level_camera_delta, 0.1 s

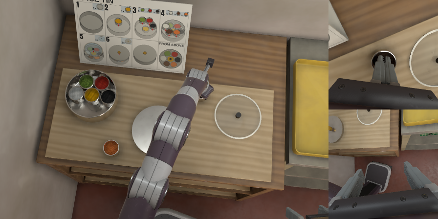R 421 1144 42, -19 90 39, 98 18 7, 94. L 149 1362 494, 15 97 19, 78 0 -63, 4. Base. Camera 1423, 1 96 29, 100 -1 0

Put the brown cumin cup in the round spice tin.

R500500500 L501501499500500500503 B500500500
